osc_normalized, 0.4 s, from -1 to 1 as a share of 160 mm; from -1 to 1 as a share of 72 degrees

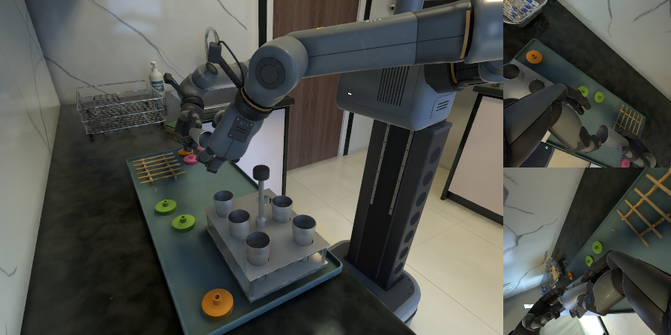R 599 -161 168, 8 99 11, 56 5 -83, 20, tips 17 27 123, 25 63 125, 6 63 125, -14 43 56. L 620 -26 201, -13 -90 -42, -56 -28 78, 54, tips 17 -12 124, 27 -82 125, 6 -82 125, -13 -40 67. Base. Camera 852 462 428, -49 -73 -48, -82 57 -2

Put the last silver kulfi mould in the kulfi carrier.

[0.036, 0.077, 0.022, 0.106, 0.014, -0.017, 0.90, 0.000, 0.000, 0.000, 0.000, 0.000, 0.000, 0.000, 0.000, 0.000, 0.000, 0.000, 0.000, -0.015, -0.095, 0.013, -0.109, 0.033, 0.029, -0.12, 0.000, 0.000, 0.000, 0.000, 0.000, 0.000, 0.000, 0.000, 0.000, 0.000, 0.000, 0.000, 0.000, 0.000, 0.000]
